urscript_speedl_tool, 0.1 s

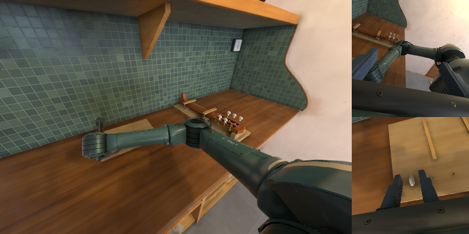R -301 381 369, -38 68 63, 85 -2 53, 30. L -287 49 124, 88 13 46, 47 -19 -86, 110. Base. Head -26 32. Camera 430, 0 53 85, 100 0 0

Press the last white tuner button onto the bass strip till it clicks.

speedl(in_tool([-0.022, -0.006, 0.032, 0.00, 0.00, 0.00]), a=5) # right
rq_move(186) # right
speedl(in_tool([0.000, 0.000, 0.000, 0.00, 0.00, 0.00]), a=5) # left
rq_move(0) # left
set_base([0.000, 0.000, 0.00])
set_head([0.00, 0.00])
